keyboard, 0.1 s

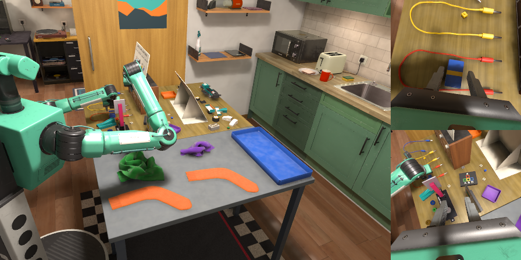R -293 617 1443, -7 76 65, 99 0 11, 39. L -528 897 1728, -19 84 50, 94 1 33, 52. Base. Camera 954, 3 51 86, 100 -6 0

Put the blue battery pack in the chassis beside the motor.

L> f3
